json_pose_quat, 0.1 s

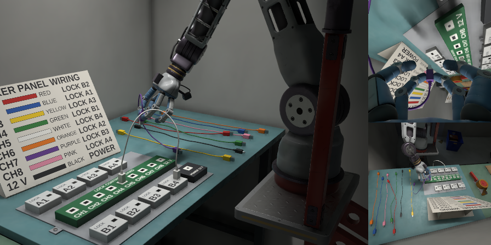R 795 -8 142, 34 47 -82, -84 53 -4, 47, tips 18 -31 131, 18 32 130, -18 14 145, -18 -13 145. Base. Camera 50 986 533, 50 -81 -31, -85 -53 1
{"arm": {"position": [0.795, -0.008, 0.142], "rotation": [0.274, -0.465, 0.832, 0.129], "gripper": 0.047, "thumb": [0.018, -0.031, 0.131], "index": [0.018, 0.032, 0.130], "middle": [-0.018, 0.014, 0.145], "ring": [-0.018, -0.013, 0.145]}, "base": [0.000, 0.000, 0.000]}

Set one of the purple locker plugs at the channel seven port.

{"arm": {"position": [0.773, 0.024, 0.126], "rotation": [0.237, -0.589, 0.762, 0.126], "middle": [-0.018, 0.001, 0.140], "ring": [-0.018, -0.001, 0.140]}}
